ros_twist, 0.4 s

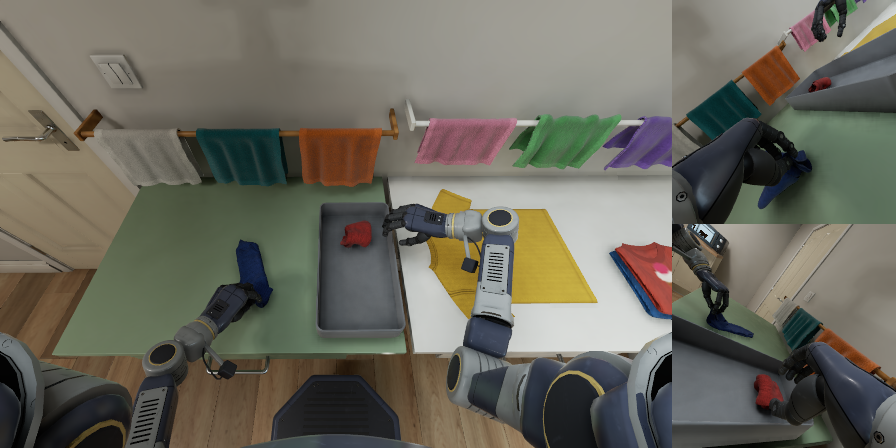R 486 -154 953, 17 44 -88, 33 82 47, 37, tips 15 21 124, 21 73 125, 4 73 125, -13 73 122, -28 76 109. L 352 219 853, 41 -20 -89, -80 38 -46, 0, tips 18 -48 121, 30 -54 125, 4 -54 125, -12 -49 122, -28 -51 109. Base. Head 0 55. Camera 104 0 1559, 57 0 -82, 0 -100 0

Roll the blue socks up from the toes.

right_twist: {linear: {x: 0.000, y: 0.000, z: 0.000}, angular: {x: 0.00, y: 0.00, z: 0.00}}
right_gripper: {position: 0.037}
right_thumb: {thumb_x: 0.000, thumb_y: 0.000, thumb_z: 0.000}
right_index: {index_x: 0.000, index_y: 0.000, index_z: 0.000}
right_middle: {middle_x: 0.000, middle_y: 0.000, middle_z: 0.000}
right_ring: {ring_x: 0.000, ring_y: 0.000, ring_z: 0.000}
right_little: {little_x: 0.000, little_y: 0.000, little_z: 0.000}
left_twist: {linear: {x: -0.059, y: -0.001, z: -0.047}, angular: {x: -0.01, y: -0.01, z: 0.16}}
left_gripper: {position: 0.000}
left_thumb: {thumb_x: 0.000, thumb_y: 0.000, thumb_z: 0.000}
left_index: {index_x: 0.000, index_y: 0.000, index_z: 0.000}
left_middle: {middle_x: 0.000, middle_y: 0.000, middle_z: 0.000}
left_ring: {ring_x: 0.000, ring_y: 0.000, ring_z: 0.000}
left_little: {little_x: 0.000, little_y: 0.000, little_z: 0.000}
cmd_vel: {linear: {x: 0.000, y: 0.000}, angular: {z: 0.000}}
head: {pan: 0.00, tilt: 0.00}
